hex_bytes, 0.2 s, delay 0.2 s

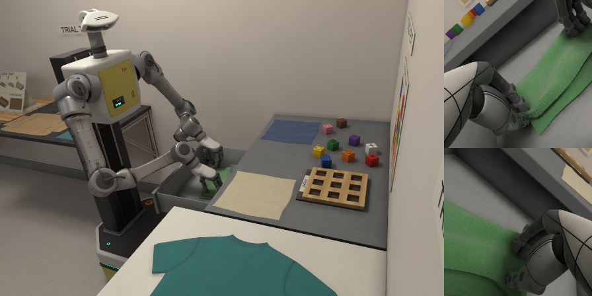R -136 855 1213, 1 100 -1, 95 -2 -33, 32, tips 15 27 134, 24 75 136, 6 75 135, -11 75 131. L -124 845 1418, 6 100 -3, -88 7 46, 0, tips 17 -40 135, 26 -54 135, 8 -57 138, -11 -51 132. Base. Camera 1528, -5 47 88, 99 11 0

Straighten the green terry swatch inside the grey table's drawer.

800800800800800800AE78008008008108077FB7FF7F78058008008008008167FC800800800EB97ADA0D8C083E66586E81767D855800729802800800800
